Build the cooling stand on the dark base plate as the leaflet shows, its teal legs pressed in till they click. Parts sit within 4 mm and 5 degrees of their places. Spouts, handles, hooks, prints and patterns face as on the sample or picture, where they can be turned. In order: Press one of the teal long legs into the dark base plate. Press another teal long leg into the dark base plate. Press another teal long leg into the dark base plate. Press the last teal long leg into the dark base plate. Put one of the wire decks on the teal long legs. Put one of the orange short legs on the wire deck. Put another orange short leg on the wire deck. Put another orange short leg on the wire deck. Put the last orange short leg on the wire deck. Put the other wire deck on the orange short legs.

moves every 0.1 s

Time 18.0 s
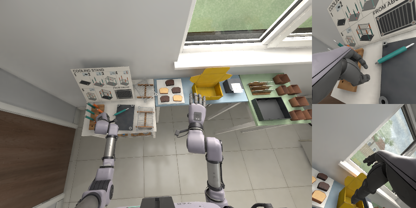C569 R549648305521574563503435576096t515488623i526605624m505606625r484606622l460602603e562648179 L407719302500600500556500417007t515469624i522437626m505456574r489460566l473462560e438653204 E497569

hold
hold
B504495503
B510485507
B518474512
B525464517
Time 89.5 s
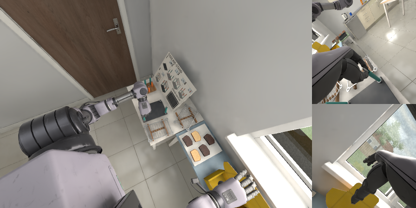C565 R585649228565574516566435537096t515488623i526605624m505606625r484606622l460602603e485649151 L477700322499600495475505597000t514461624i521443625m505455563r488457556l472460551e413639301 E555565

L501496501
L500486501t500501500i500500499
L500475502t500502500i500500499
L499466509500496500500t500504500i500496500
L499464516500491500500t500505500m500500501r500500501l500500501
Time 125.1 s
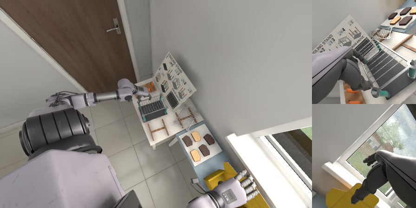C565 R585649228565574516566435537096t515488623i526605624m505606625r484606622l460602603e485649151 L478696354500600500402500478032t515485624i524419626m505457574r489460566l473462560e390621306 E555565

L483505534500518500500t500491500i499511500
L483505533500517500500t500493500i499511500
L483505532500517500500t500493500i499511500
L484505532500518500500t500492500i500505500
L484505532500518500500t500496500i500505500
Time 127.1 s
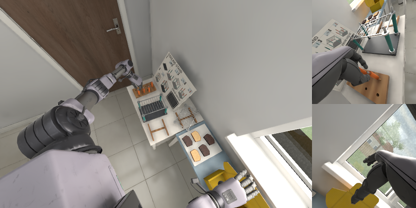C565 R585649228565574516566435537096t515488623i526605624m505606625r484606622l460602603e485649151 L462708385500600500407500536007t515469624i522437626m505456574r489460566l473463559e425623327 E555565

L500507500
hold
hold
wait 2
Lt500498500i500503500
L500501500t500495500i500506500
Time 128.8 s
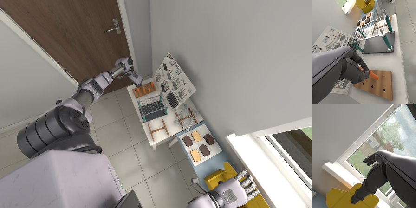C565 R585649228565575516566435537096t515488623i526605624m505606625r484606622l460602603e485649151 L462700387499599511413493549000t514463624i521446626m505456570r489460562l473463556e419622326 E555565

L508475489506514502500m500500497r500500497l500500498
L511475483505515501500
L512477478504515501500m500500497r500499497l500499498
L512479473503515501500
L512482467502515501500m500500497r500499498l500499498
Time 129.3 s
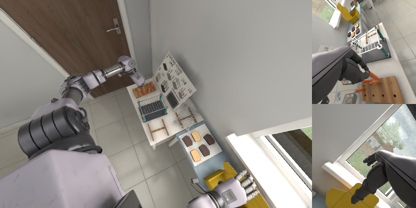C565 R585649228565574516566435537096t515488623i526605624m505606625r484606622l460602603e485649151 L468687376500598520430486570000t514463624i521446626m505456566r488459558l473462553e406615325 E555565

L512483463501516501500
L510485460499515501500m500499498r500499499l500499498
L510486458498514501500
L508488456497513501500
L506489454497512501500m500500499r500499499l500499499
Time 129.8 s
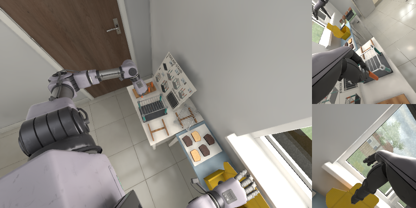C565 R585649228565574516566435537096t515488623i526605624m505606625r484606622l460602603e485649151 L473680353503598519451485586000t514463624i521446626m505455563r488458556l472461551e398607325 E555565

L504490455496511501500
L503490455495510501500
L502491456494508501500
L501491457493506501500
L502492460491501501500
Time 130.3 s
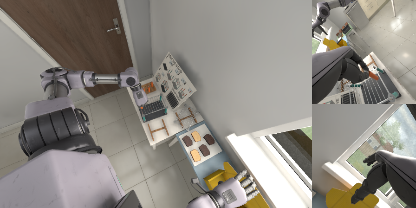C565 R585649228565574516566435537096t515488623i526605624m505606625r484606622l460602603e485649151 L474675329503600509464493593000t514463624i521446626m505455563r488457556l472460550e394602325 E555565

L504494466490495502500
L506498481491490502500
L507500495493489501500
L505501501495492500500
Lt504489497
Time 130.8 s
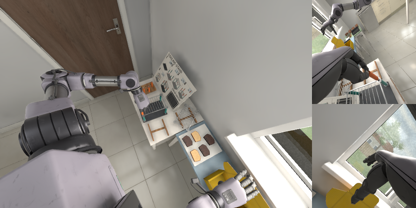C565 R585649228565574516566435537096t515488623i526605624m505606625r484606622l460602603e485649151 L477674322501600496451504587000t514463624i521446626m505455563r488457556l472460550e393603324 E555565

hold
hold
L500500500
L501502499
L501503499
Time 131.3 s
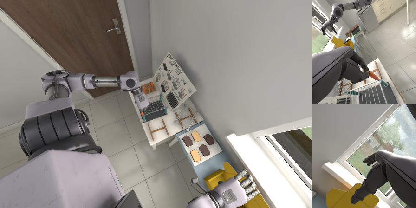C565 R585649228565574516566435537096t515488623i526605624m505606625r484606622l460602603e485649151 L477675322501600496451504587000t515463624i521446626m505455563r488457556l472460550e393604323 E555565

L501504499
L500504500
L500504500
L500504500
L500504500
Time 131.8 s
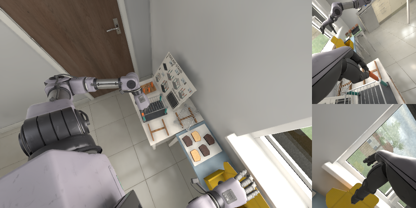C565 R585649228565574516566435537096t515488623i526605624m505606625r484606622l460602603e485649151 L477677321501600496451504587000t515463624i521446626m505455563r488457556l472460550e394608321 E555565

L500503500
hold
hold
hold
L500502501
L500503501
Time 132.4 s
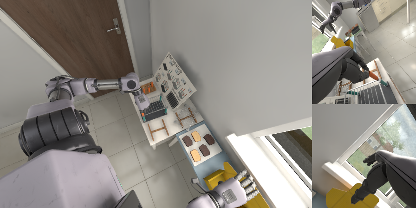C565 R585649228565574516566435537096t515488623i526605624m505606625r484606622l460602603e485649151 L477678322501600496451504587000t515463624i521446626m505455563r488457556l472460550e394610320 E555565

L499504500
L499506499
L499508499
L500510499
L499510500
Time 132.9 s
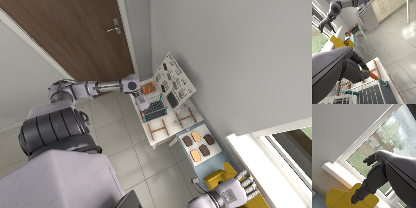C565 R585649228565574516566435537096t515488623i526605624m505606625r484606622l460602603e485649151 L477681322501600496451504587000t515463624i521446626m505455563r488457556l472460550e395614317 E555565

L499510500
L499510499
L498510499
L497511499t501490497
L497510499
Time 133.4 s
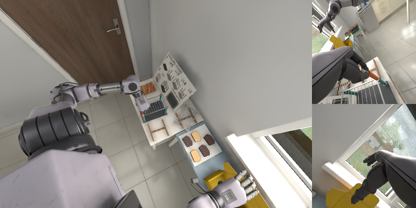C564 R585649229565574516566435537096t515488623i526605624m505606625r484606622l460602603e485649151 L477682321501600496451504587000t514463624i521447626m505455563r488457556l472460550e395617315 E555565

L498505499
L499501500
L500501500
L500501500
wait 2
Lt501495499i499506498
L500500500t501500500i500501500
Lt500501500i500499500
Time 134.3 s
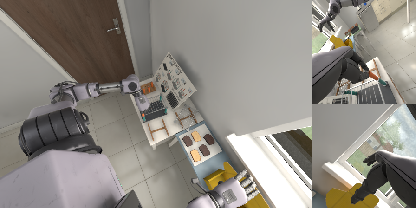C565 R585649228565574516566435537096t515488623i526605624m505606625r484606622l460602603e485649151 L477681322501600496451504587000t513464625i521446626m505455563r488457556l472460550e395616316 E555565

L500499500
Lt500501500i500499500
L500497501i500499500
L500486502t500504499i500495499m500500501
L499476506500498500500t501506499i501493499m500501505r500502505l500501504
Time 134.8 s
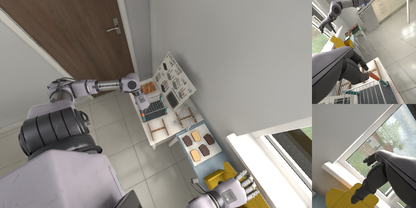C565 R585649228565574516566435537096t515488623i526605624m505606625r484606622l460602603e485649151 L477677322501600496451504587002t513467624i521442625m505456563r488457556l472460551e394612319 E555565

L498481522501492500500t502504500m500501506r500503506l500501505
L498495537501486500500m500500506r500502508l500501505
L498510545500483501500m500500506l500501504
L497520549500482501500m500500505r500500504l500501504
L497525548500482500500l500501503
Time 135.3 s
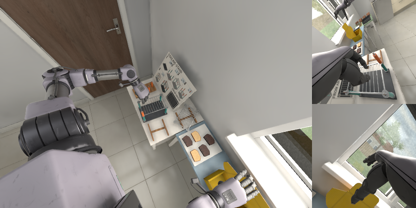C565 R585649228565574516566435537096t515488623i526605624m505606625r484606622l460602603e485649151 L476680343501600497429503571008t515470624i522437625m505456573r489460565l473462558e395603326 E555565

L497526549501482500500m500500502
L498527550502482501500
L498526549502482501500
L498526548502482501500
L497527550502482501500
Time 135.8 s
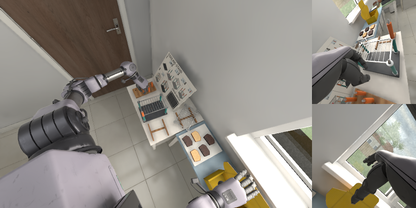C565 R585649228565574516566435537096t515488623i526605624m505606625r484606622l460602603e485649151 L474693370500600499410501543008t515470624i522437625m505457574r489460566l473462559e406619322 E555565

L498526549501482501500
L498525546501483500500
L498521538502486501500
L499516527502490501500
L500508514501495501500
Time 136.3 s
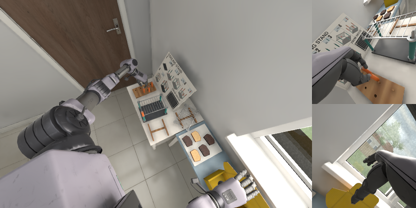C565 R585649228565574516566435537096t515488623i526605624m505606625r484606622l460602603e485649151 L473704390500600499402500519008t515470624i522437625m505457574r489460566l473462559e427625326 E555565

L501503505
hold
hold
L500506500
L500512499
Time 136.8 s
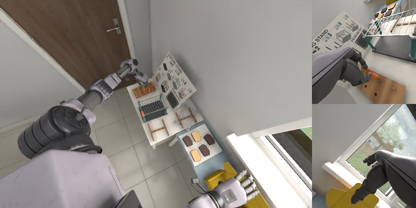C565 R585649228565574516566435537096t515488623i526605624m505606625r484606622l460602603e485649151 L473706390500600500402500519008t515470624i522437625m505457574r489460566l473462559e430625327 E555565

L501514499
L500511499
L500506500
hold
L500500500
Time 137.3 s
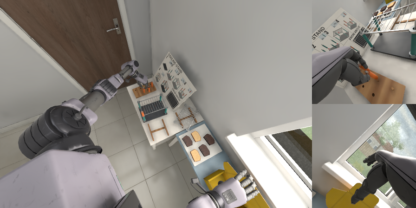C565 R585649228565574516566435537096t515488623i526605624m505606625r484606622l460602603e485649151 L473709390500600500402500519008t515470624i522437625m505457574r489460566l473462559e435625328 E555565

hold
Lt500498500i500501500
Lt500495500i500504500
L500501501t500495500
Lt500495500i500504500
Lt500495500i500504500
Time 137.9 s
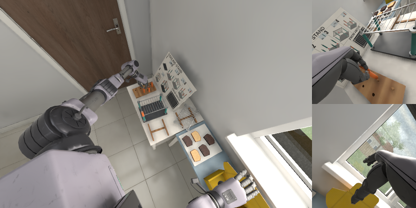C565 R585649228565574516566435537096t515488623i526605624m505606625r484606622l460602603e485649151 L473710390500600500402500519001t515465625i521441625m505457574r489460566l473462559e436625328 E555565

Lt500495500i500504500
Lt500495500i500505500
Lt501497499i500503499
L500498500t501493497i499507497m500500498r500500498l500500499
L500488500500499500500t501490496i499509496m500500497r500500497l500500497
